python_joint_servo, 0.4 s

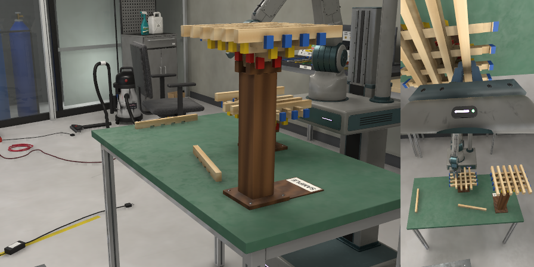R joints -27 11 -33 133 10 38 -15, 404 -18 971, 0 0 -100, 4 -100 0, 17. Torso joints 530. Base. Camera 1369 1476 1293, -44 -86 -26, -89 45 -1
arm.servo_j([-0.476, 0.193, -0.576, 2.321, 0.175, 0.660, -0.266])
arm.gripper.move(0.017)
torso.move(0.530)
base.move(0.000, 0.000, 0.000)

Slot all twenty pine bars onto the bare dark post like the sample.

arm.servo_j([-0.468, 0.205, -0.569, 2.329, 0.188, 0.646, -0.278])
arm.gripper.move(0.000)
